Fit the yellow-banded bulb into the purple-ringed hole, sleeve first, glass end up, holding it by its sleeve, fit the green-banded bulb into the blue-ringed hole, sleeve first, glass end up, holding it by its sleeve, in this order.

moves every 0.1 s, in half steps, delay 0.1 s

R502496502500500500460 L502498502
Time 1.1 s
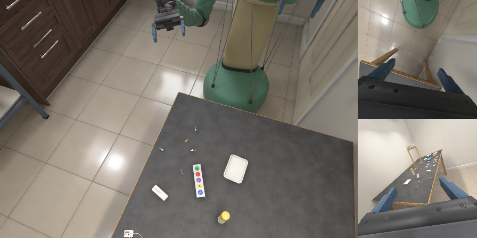C559 R491660443507507401402520494110e536734582 L613639447500600500598500480110e691486463

R502498498502498502460
R503500493505494507460
R505504485511490514463
R507508477518484524500
R508510471519480526500
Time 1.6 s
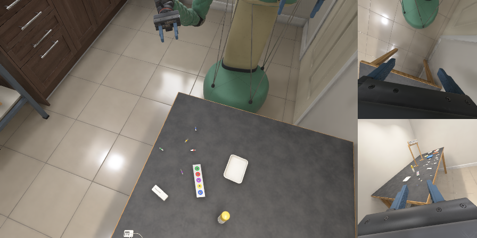C559 R491662439513515402401511488046e525732582 L613639447500600500598500481110e690486463

R508510467519478526500
R509508465519478526500
R510510461519476526500
R510510459517476526500
R508514459517474526500
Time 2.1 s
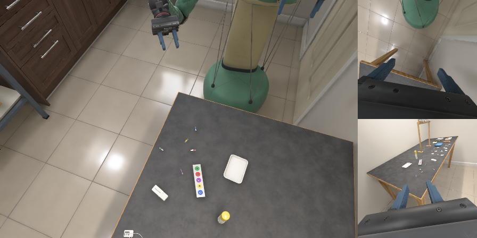C559 R493665429526536411405492469046e497723575 L613639447500600500598500481110e691486463

R510514459518474524500
R510514457516472523500
R509514453516470523500e417452437
R509514453514470521500e424452432
R512514451514468521500e428450429
